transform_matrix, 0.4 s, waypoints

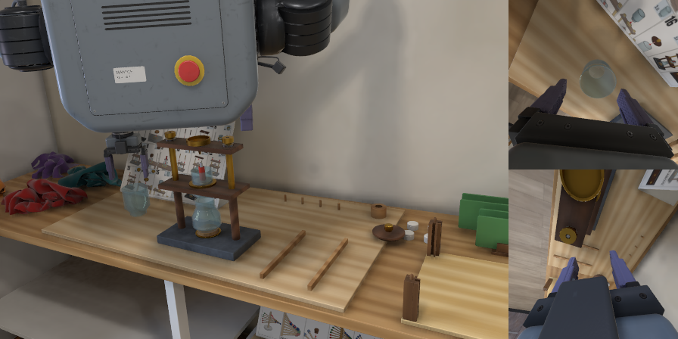R 308 -126 337, 0 1 -100, 100 1 0, 60. L 523 256 147, 0 0 -100, 2 -100 0, 94. Base. Camera -848 -170 611, 94 3 -33, 1 -100 -7
right matrix: -0.008 1.000 -0.001 0.308 1.000 0.008 0.007 -0.126 0.007 -0.001 -1.000 0.337; gripper: 0.060
left matrix: 1.000 0.015 -0.004 0.523 0.015 -1.000 0.004 0.256 -0.004 -0.004 -1.000 0.147; gripper: 0.094
base: 0.000 0.000 0.000

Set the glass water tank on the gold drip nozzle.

right matrix: -0.008 1.000 -0.002 0.300 1.000 0.008 0.003 -0.253 0.003 -0.002 -1.000 0.274; gripper: 0.040
left matrix: 1.000 0.015 -0.005 0.524 0.015 -1.000 0.004 0.246 -0.005 -0.004 -1.000 0.148
